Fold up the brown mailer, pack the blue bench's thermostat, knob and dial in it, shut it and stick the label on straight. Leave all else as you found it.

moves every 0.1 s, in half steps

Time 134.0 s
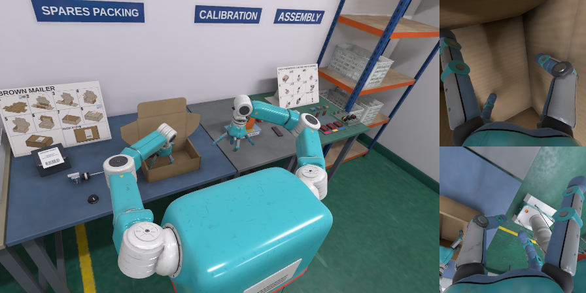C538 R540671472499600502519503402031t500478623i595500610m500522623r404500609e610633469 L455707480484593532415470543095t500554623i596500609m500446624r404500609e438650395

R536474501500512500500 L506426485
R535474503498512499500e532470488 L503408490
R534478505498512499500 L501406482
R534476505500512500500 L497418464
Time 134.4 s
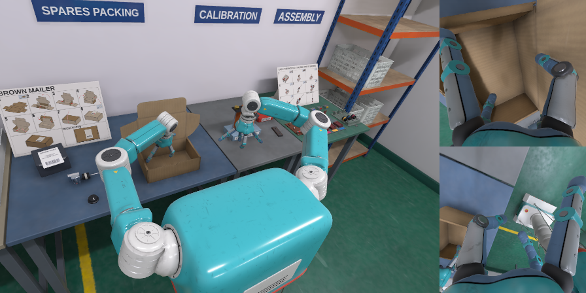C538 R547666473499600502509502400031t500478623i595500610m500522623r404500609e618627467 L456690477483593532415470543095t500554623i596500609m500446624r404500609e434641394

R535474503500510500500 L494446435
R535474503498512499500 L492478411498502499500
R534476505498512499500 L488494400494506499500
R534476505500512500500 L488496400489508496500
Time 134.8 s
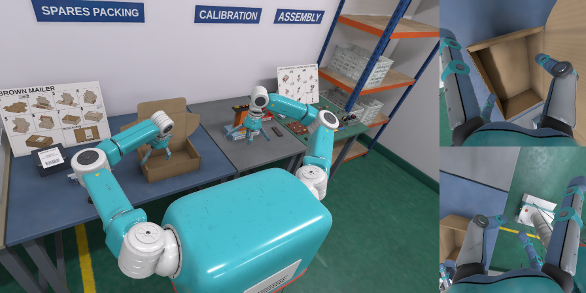C538 R555661474500600501501501400031t500478623i595500610m500522623r404500609e624625464 L454682460484594531416471545095t500554623i596500609m500446624r404500609e420638384

R537476504500512500500 L490498401485510494500
R537474504500512500500 L490498401483512493500
R534474505498512499500 L488498400483512493500
R534476505498512499500 L488496400482512495500
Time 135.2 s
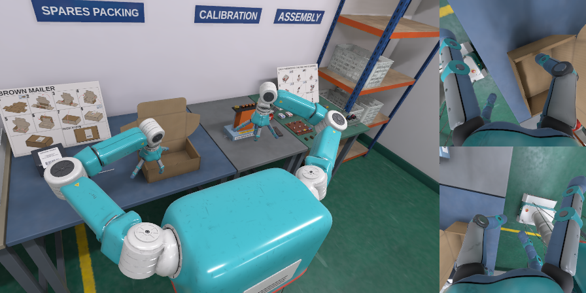C538 R562656476500600501491501400031t500478623i595500610m500522623r404500609e630622460 L451682438491597522419480555095t500554623i596500609m500446624r404500609e409638372

R535476503500512500500 L490496401482512495500
R533478502500510500500 L490496401483512493500
R520486502500506500500 L489498403483512493500
L489498403483512493500
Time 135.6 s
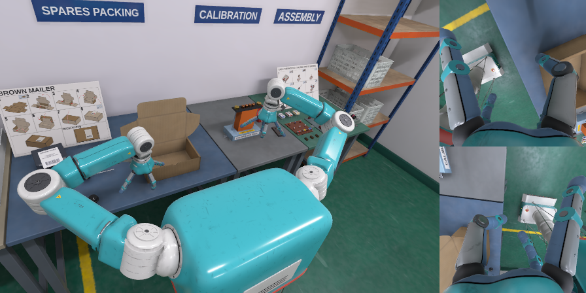C538 R569652476500600500484500401031t500478623i595500610m500522623r404500609e634620457 L449682416497599510423491564095t500554623i596500609m500446624r404500609e401637358

L489498403483512493500
L490496415485510494500
L495496447490506497500
hold
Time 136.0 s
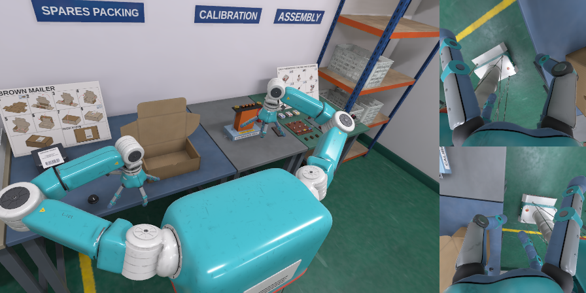C538 R569652476500600500484500401031t500478623i595500610m500522623r404500609e634620457 L447681398501600501428500570095t500554623i596500609m500446624r404500609e397635346

L501498498
hold
hold
hold
hold
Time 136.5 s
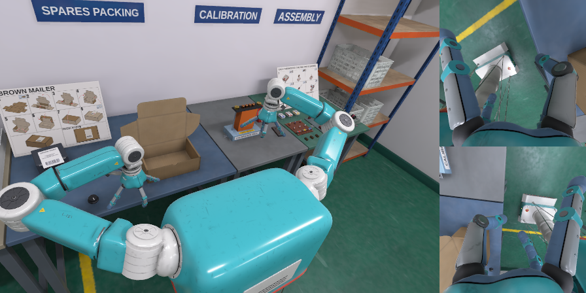C538 R569652476500600500484500401031t500478623i595500610m500522623r404500609e634620457 L447681398501600500428501570095t500554623i596500609m500446624r404500609e397635346

R502496496
R503496495
R503496495
hold
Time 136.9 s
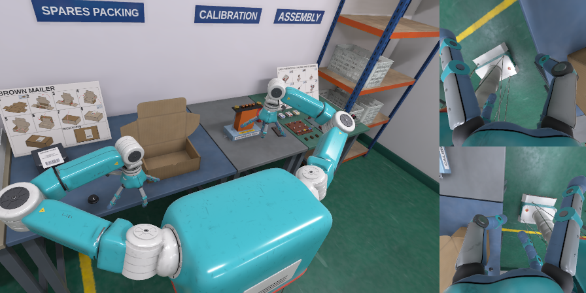C538 R569652476500600500484500401031t500478623i595500610m500522623r404500609e635620457 L447681398501600500428501570095t500554623i596500609m500446624r404500609e397635346

hold
hold
B506500503
B517500509
B529501518
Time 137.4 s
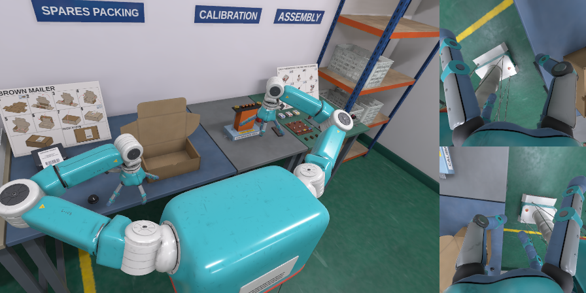C538 R568651478500600501484501401031t500478623i595500610m500522623r404500609e633620460 L446681401501600500428500570095t500554623i596500609m500446624r404500609e395635349

B540501529
R496498503 B549502534
B556504537
R497500501 L498500499 B561505538
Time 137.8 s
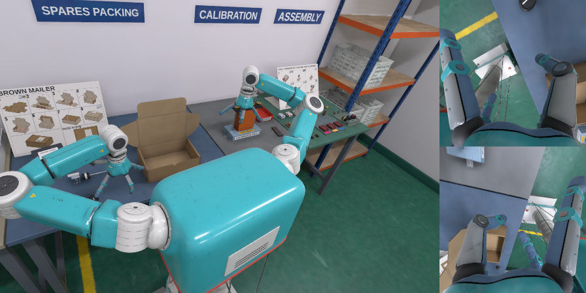C538 R541651502500600500495500400031t500478623i595500610m500522623r404500609e612620487 L429681412501600500421501561095t500554623i596500609m500446624r404500609e386635354

B563505533
R500498500 L500498500 B561506527
B556507521
B549507512
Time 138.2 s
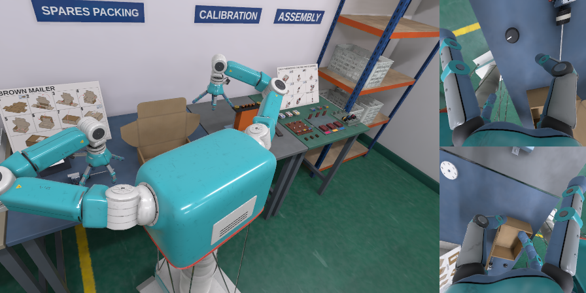C538 R509652525500600500508500400031t500478623i595500610m500522623r404500609e581620519 L409682420501600500414501551095t500554623i596500609m500446624r404500609e375635357

R504496496 L501496499 B540508501
B528508492
B516509485
hold
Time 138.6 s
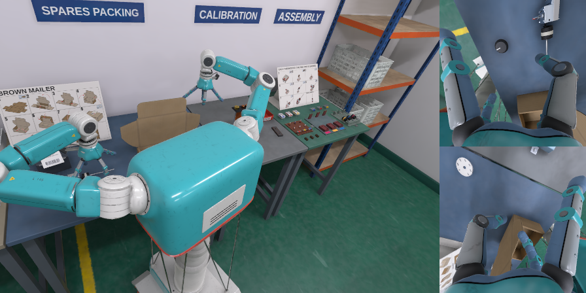C538 R500652532500600500509500400031t500478623i595500610m500522623r404500609e569620531 L402681426501600500413501549095t500554623i596500609m500446624r404500609e367635362

hold
hold
hold
hold
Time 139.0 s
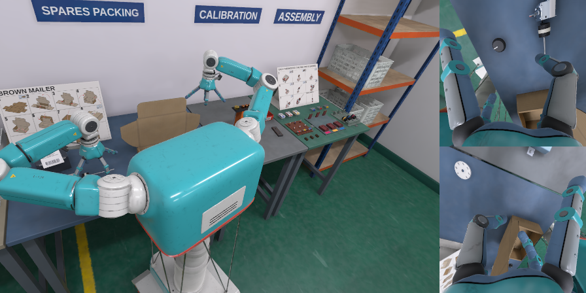C538 R502652532500600500508500400031t500478623i595500610m500522623r404500609e571620529 L402681428501600500414501551095t500554623i596500609m500446624r404500609e366635365

hold
hold
hold
hold
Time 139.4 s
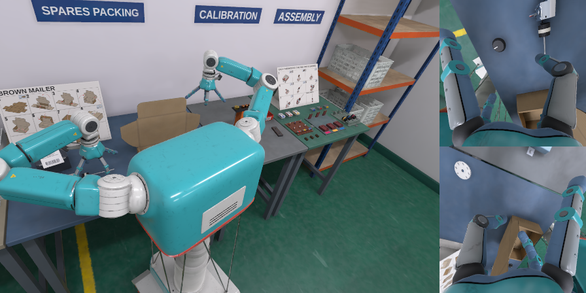C538 R503652532500600500508500400031t500478623i595500610m500522623r404500609e571620529 L403681428501600500414501551095t500554623i596500609m500446624r404500609e366635365

Rt500498501m500502501 B500500500
Rt500486504m500514504
Rt500469505m500533505
Rt500459501m500544501
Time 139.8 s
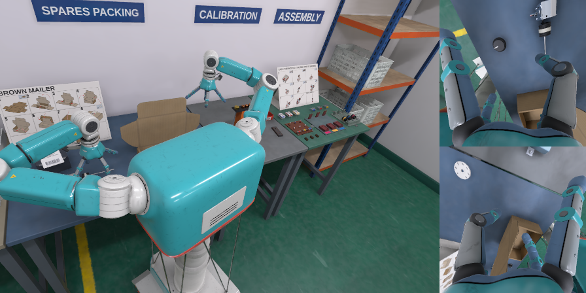C538 R503652531500600500508500400068t500459628i595500610m500540628r404500609e571620529 L403681427501600500414501551095t500554623i596500609m500446624r404500609e367635365

Rt500463497m500539497
Rm500525495
Rt500488496
hold
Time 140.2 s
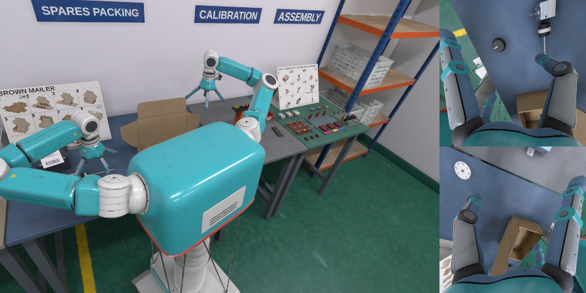C538 R503652532500600500508500400126t500429624i595500610m500572624r404500609e571620529 L403681428501600500414501551095t500554623i596500609m500446624r404500609e366635365

Rt500498499
hold
R495512517t500511500m500492499
R481538550500502500500t500513500m500488499
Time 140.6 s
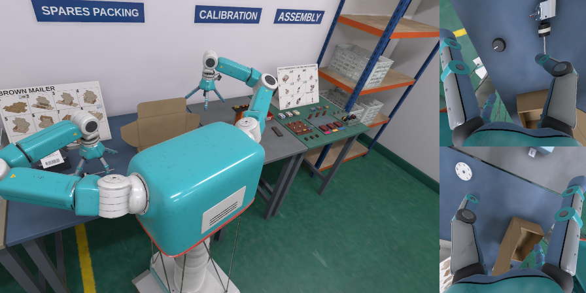C538 R502654535500600500507500400122t500433624i595500610m500568624r404500609e571621529 L403681427501600500414501551095t500554623i596500609m500446624r404500609e366635365

R471558574500506500500t500512500
R467564581500506500500t500508499m500490499
R469562579500504500500t500506500m500488500
R470560578501504501500t500505500m500487500
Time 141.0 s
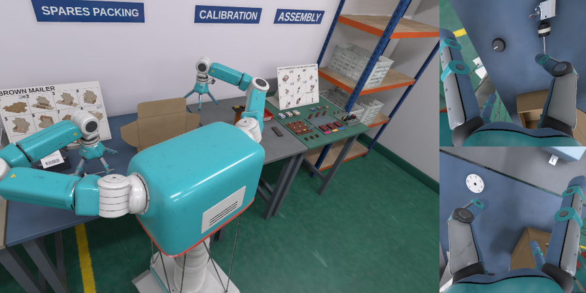C538 R495668552500600499504499400097t500444623i595500610m500555623r404500609e563628533 L403681428501600500414501551095t500554623i596500609m500446624r404500609e366635365

R470560578501504501500t500505500m500487500
R470562578500506500500t500506500m500495500
R469562579t500507500m500495500
R469562579503504500500t500508500
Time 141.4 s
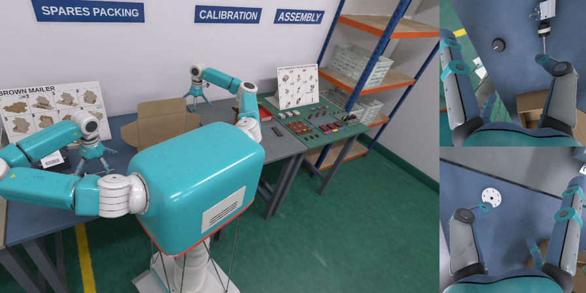C538 R488683570500600499500499400082t500451623i595500610m500546623r404500609e552636535 L403681428501600500414501551095t500554623i596500609m500446624r404500609e366635365

R471560576503504500500t500499500i501500499m500494500
R471556574501504501500t500509499i499500500m500479496r503500502
R476542559501504501500t500502500i501500499m500499500r500500499
R487520529t500504500i502500498r499500499
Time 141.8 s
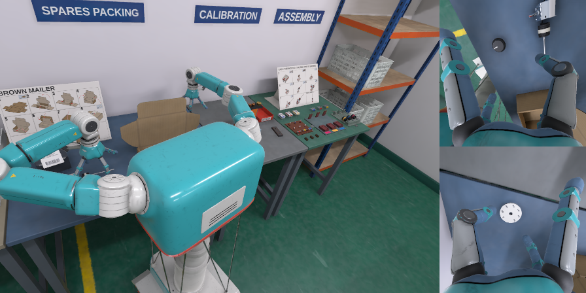C538 R482694585500600499497499400065t500457623i593500612m500535622r406500610e534641534 L402681428501600500414501551095t500554623i596500609m500446624r404500609e366635365

R496502507
Rr499500500
hold
hold
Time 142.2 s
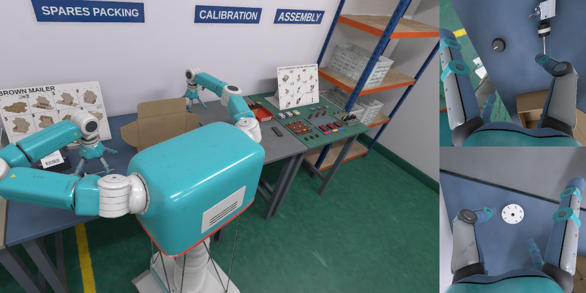C538 R482694585500600500497500400073t500456623i593500611m500543623r403500608e533642534 L402681428501600500414501551095t500554623i596500609m500446624r404500609e366635365

Ri503500497m500501500
hold
hold
R501496499i502500498
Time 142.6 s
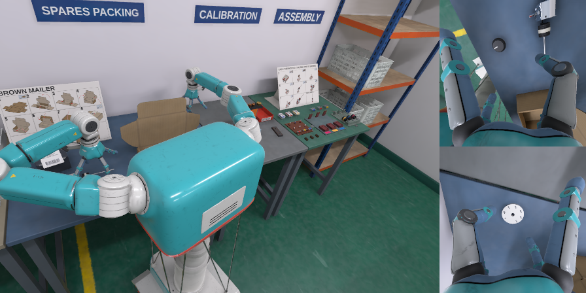C538 R482694585500600500497500400073t500456623i593500611m500543623r404500609e533642534 L402681428501600500414501551095t500554623i596500609m500446624r404500609e366635365

hold
Ri502500498
Ri502500498
hold
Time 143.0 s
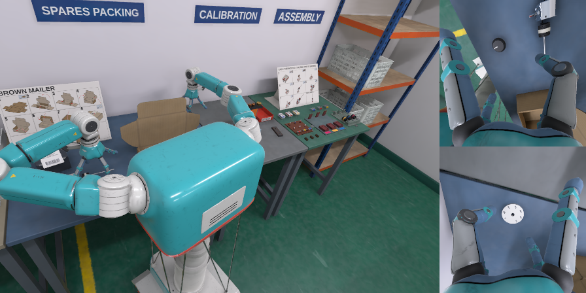C538 R482694585500600500497500400073t500456623i592500612m500543623r404500609e533642534 L403681428501600500414501551095t500554623i596500609m500446624r404500609e366635365

R500500497i502500498
R491528489i502500498
R484562482i502500498
R487582485
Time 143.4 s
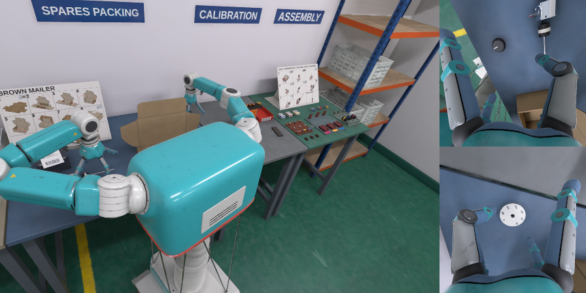C538 R480704583500600500497500400073t500456623i591500613m500543623r404500609e532645533 L403681428501600500414501551095t500554623i596500609m500446624r404500609e366635365

R494582492
R498562496
R500534497t500503498i506500495m500496497
R500514497t500505496m500494495
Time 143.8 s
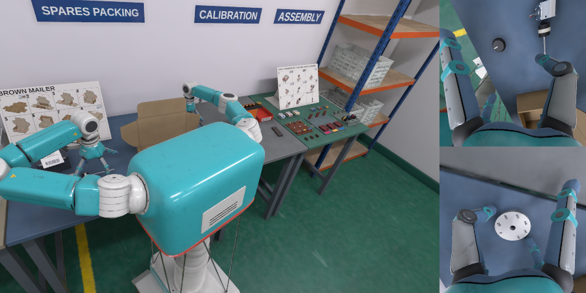C538 R479715582500600500497500400072t500457622i592500613m500542622r404500609e530652532 L403681427501600500414501551095t500554623i596500609m500446624r404500609e366635365

R501512499t500506495m500494495
R501512499t500507495m500494495
R503512497t500508495m500495495
R504512496t500507496m500495495
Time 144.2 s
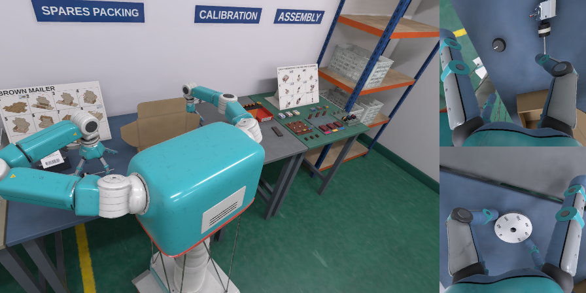C538 R479716582500600501497501400058t500463616i596500609m500535615r404500609e530653532 L403681428501600500414501551095t500554623i596500609m500446624r404500609e366635365

R504512496m500495495
Rm500495497
Rt500503499m500499499
Rt500508501i499500501m500490497
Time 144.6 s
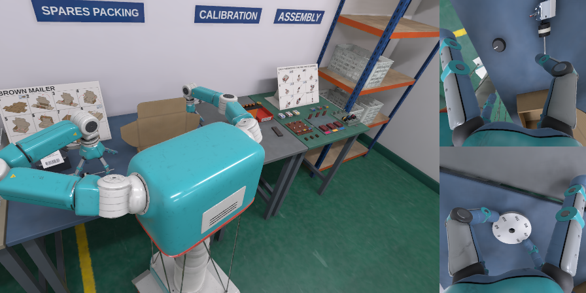C538 R479717582500600501497501400054t500465613i596500609m500532612r404500609e530653532 L403681428501600500414501551095t500554623i596500609m500446624r404500609e366635365

Rt500516497i497500503m500480491r503500503
R501506496t500522493i494500505m500472483r506500505
Rt500522492i493500505m500474484r506500505
Rt500523489i494500505m500472482r506500505
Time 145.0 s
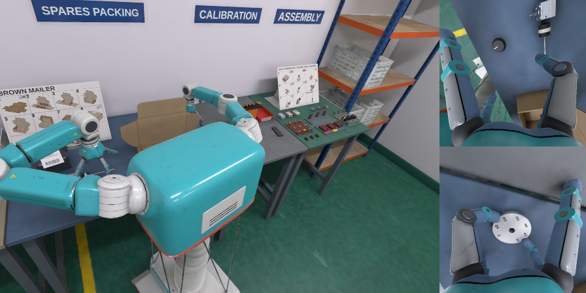C538 R479716583500600501497501400049t500467615i590500614m500530611r409500613e530653532 L403681427501600500414501551095t500554623i596500609m500446624r404500609e366635365

Rt500522487i495500504r505500504
R503502494i494500504r505500504
R501496496i495500503
R501488499
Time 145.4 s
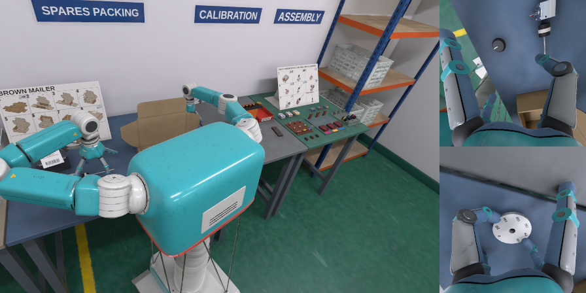C538 R479716582500600500497500400049t500468613i586500616m500530612r413500616e530653532 L403681428501600500414501551095t500554623i596500609m500446624r404500609e366635365

R501480499i495500503m500471481
R501466499t500520489i494500503m500470479r502500501
R501450499t500518491i494500503m500469478
R503426494
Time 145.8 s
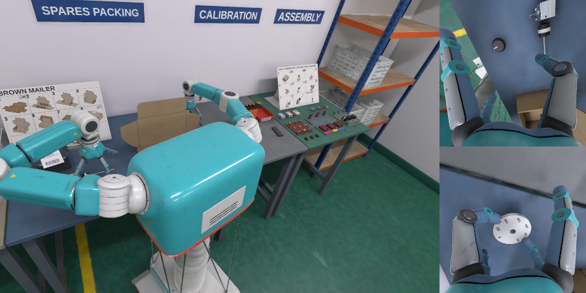C538 R479708582500600500497500400048t500469612i580500620m500531613r416500618e532650533 L403681428501600500414501551095t500554623i596500609m500446624r404500609e366635365

R506404487i495500502r503500501
R515402468i496500502r504500502
R526414448
R533426430500498500500t500518492m500469477r505500503
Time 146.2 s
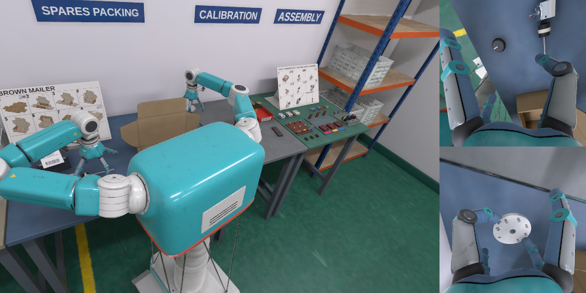C538 R483689573500600501497501400048t500469612i576500622m500531613r419500620e542640535 L403681428501600500414501551095t500554623i596500609m500446624r404500609e366635365

R536434422500496500500
R537440420500496500500
R537440420500496500500
R537440417500494500500
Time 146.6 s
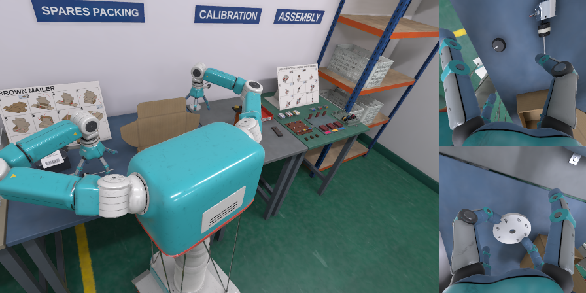C538 R491676556500600502501502400048t500469612i575500622m500531613r423500622e557633534 L403681428501600500414501551095t500554623i596500609m500446624r404500609e366635365

R537438417500494500500
R537438417499496501500
R537440420499496501500
R537440420500494500500
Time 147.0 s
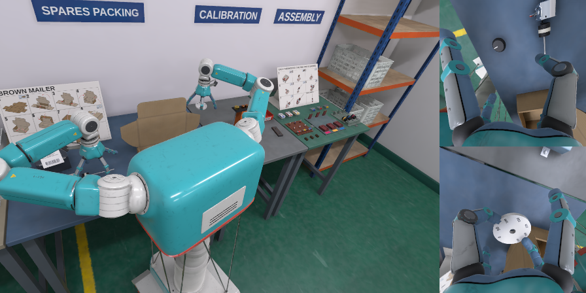C538 R499663538499600502504502400048t500469612i575500622m500531613r423500622e568626531 L403681428501600500414501551095t500554623i596500609m500446624r404500609e366635365

R536438419500494500500
R536438419501496501500
R537440417500496500500
R533444416500494500500
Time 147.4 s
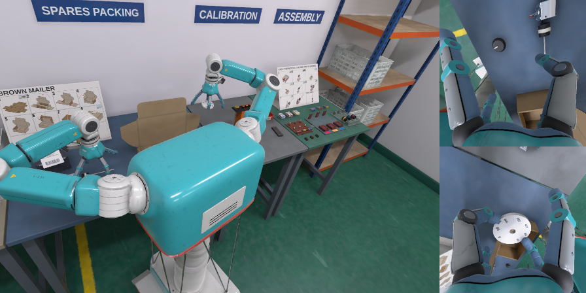C538 R507650520499600503508504400048t500469612i575500622m500531613r423500622e575619527 L403681428501600500414501551095t500554623i596500609m500446624r404500609e366635365

R524454414500494500500e508470488
R496490418500496500500e479482502
R465528425500496500500
R446552435500494500500
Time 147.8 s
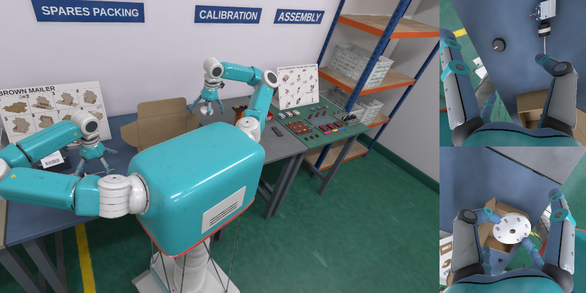C538 R503651503498600505511505401048t500469612i575500622m500531613r423500622e570616528 L403681428501600500414501551095t500554623i596500609m500446624r404500609e366635365

R439560442
R439564445499496501500t500518493m500469476r499500499
R439564445
R439564445
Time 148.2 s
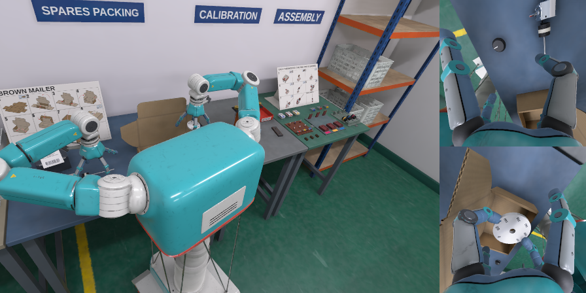C538 R490666491498600504514504401048t500469613i575500622m500530613r423500621e549622533 L403681428501600500414501551095t500554623i596500609m500446624r404500609e366635365

R438564446r501500500
R439564448
R441566446
R444572455
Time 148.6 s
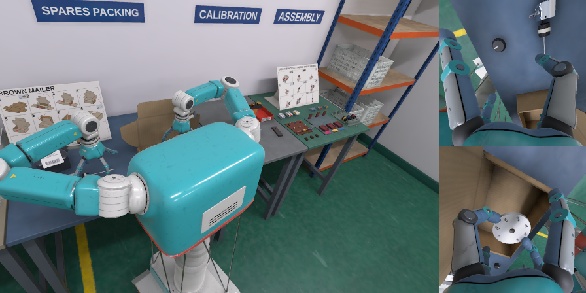C538 R476681480498600504514504401049t500468614i575500622m500530613r424500621e527631532 L402681428501600500414501551095t500554623i596500609m500446624r404500609e366635365

R452578464t500520490r501500500
R467588483
R479596500
R489598506
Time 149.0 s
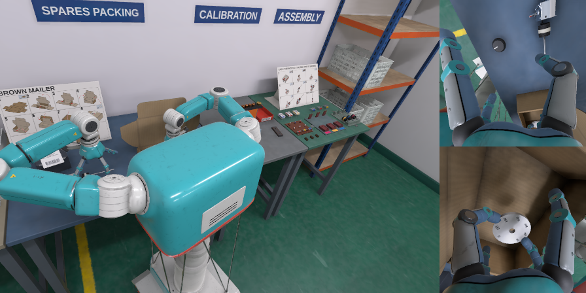C538 R469702477498600504514504401049t500468614i575500622m500530613r425500622e518644529 L403681428501600500414501551095t500554623i596500609m500446624r404500609e366635365

R497594503
R503566500501500501500
R501532499e500514497
R503512497
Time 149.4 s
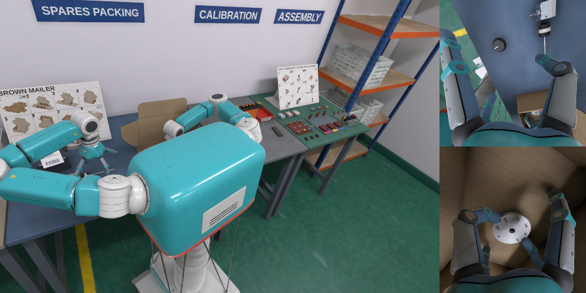C538 R469714477497600505514505401049t500468614i575500622m500530613r425500622e518652528 L403681427501600501414501551095t500554623i596500609m500446624r404500609e366635365

hold
R501498501
hold
Rt500516493m500474483
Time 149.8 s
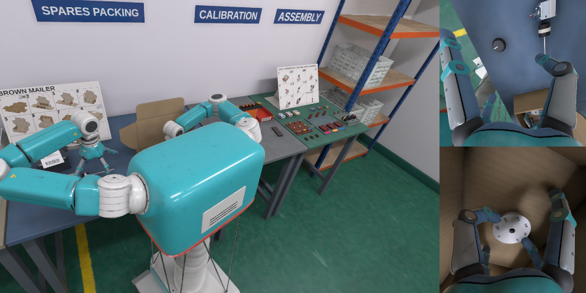C538 R469714477498600505514505401049t500468614i576500622m500530613r425500622e518653528 L403681428501600500414501551095t500554623i596500609m500446624r404500609e366635365

R500496500t500506498m500489495
R500494500t500499501i501500500m500500501
R501492499t500498502i501500500m500502502
R501492499t500497503i500500499m500503504
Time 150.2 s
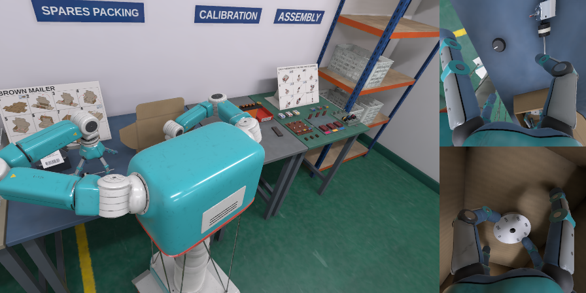C538 R469714478498600505514505401052t500466615i577500622m500532614r425500622e518652528 L403681428501600500414501551095t500554623i596500609m500446624r404500609e366635365

R500492500t500495505i499500500m500504505
Rt500492507i509500495m500508508r491500496
R501494499t500493506i512500493m500508506r486500492
R501490499i512500493m500506504r484500491
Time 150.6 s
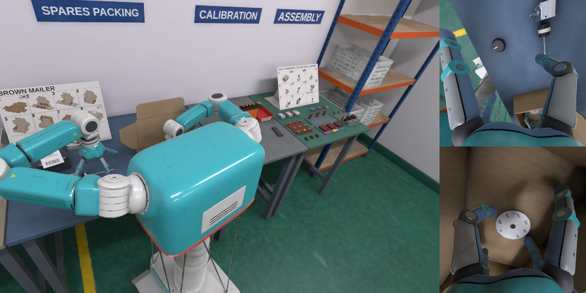C538 R469713478497600505514505401068t500458622i584500617m500540622r416500617e518652528 L403681428501600500414501551095t500554623i596500609m500446624r404500609e366635365

R504464496i511500492r487500491
R504438493i510500493r491500493
R505424491i507500495m500501500
R507422493i505500496r496500497
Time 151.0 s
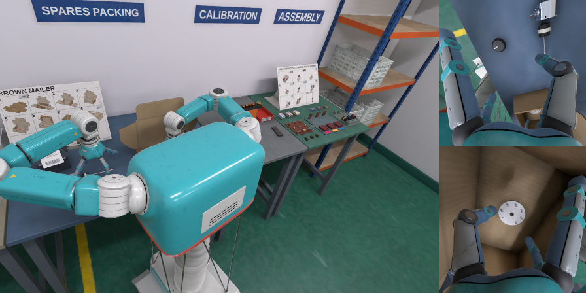C538 R470699476497600505514505401071t500458623i595500610m500542623r406500610e517645529 L402681428501600500414501551095t500554623i596500609m500446624r404500609e366635365

R517416505
R529408518
R548418536
R565434551i502500498
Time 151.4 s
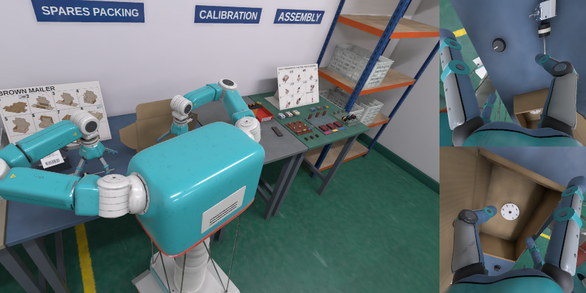C538 R478682482497600505514505401071t500458623i595500610m500542623r403500608e525634532 L402681428501600500414501551095t500554623i596500609m500446624r404500609e366635365

R574444559
R574446559
R574446559e623460498
R572450555
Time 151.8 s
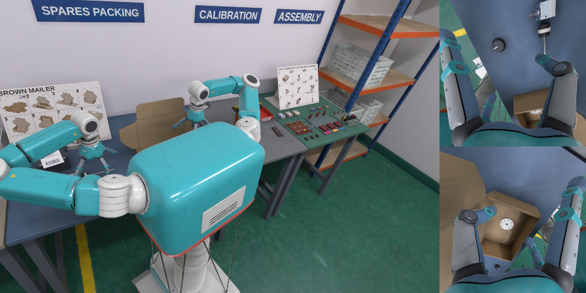C538 R494670495497600504514505401071t500458623i595500610m500542623r403500608e551625534 L403681428501600500414501551095t500554623i596500609m500446624r404500609e366635365

R547466535
R516486512
hold
hold
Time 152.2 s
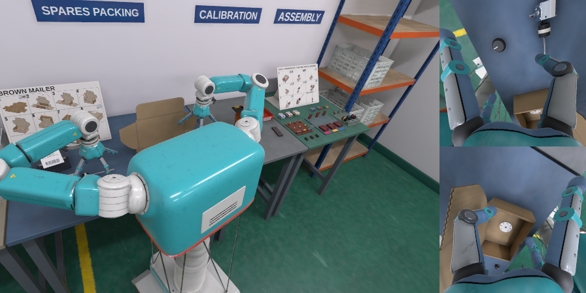C538 R498668498497600504514505401071t500458623i595500610m500542623r403500608e561623532 L402681428501600500414501551095t500554623i596500609m500446624r404500609e366635365

hold
R501498499
hold
R500500500
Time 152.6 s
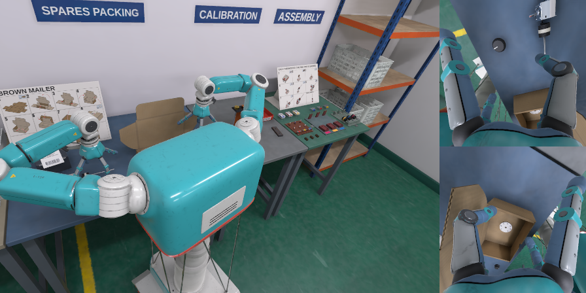C538 R498668498497600504514505401071t500458623i595500610m500542623r403500608e561623532 L402681428501600500414501551095t500554623i596500609m500446624r404500609e366635365

hold
R501498499
hold
hold
B497500498
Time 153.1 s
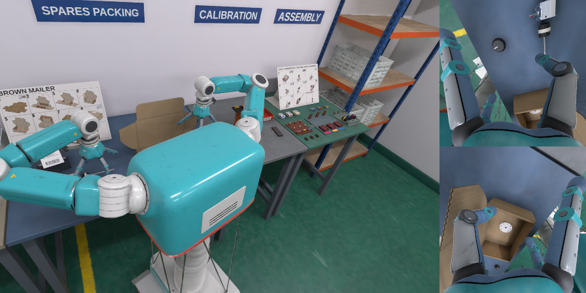C538 R498668498497600504514505401071t500458623i595500610m500542623r403500608e561623532 L403681428501600500414501551095t500554623i596500609m500446624r404500609e366635365

B486500490
B471501477
R509494492 B459501467
L505494497 B450500461
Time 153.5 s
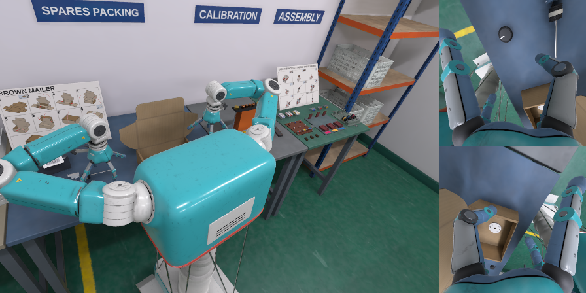C538 R513668487498600505508505400071t500458623i595500610m500542623r403500608e575623520 L413681422501600500417501556095t500554623i596500609m500446624r404500609e372635363

B446499455
B449499453
B456498455
B468497461
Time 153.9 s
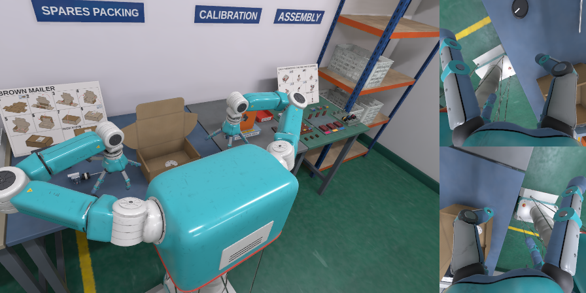C538 R533668469498600505499505400071t500458623i595500610m500542623r403500608e598623496 L428681414501600500422501563095t500554623i596500609m500446624r404500609e382635358

R498500503 B483497469
hold
hold
L498498496
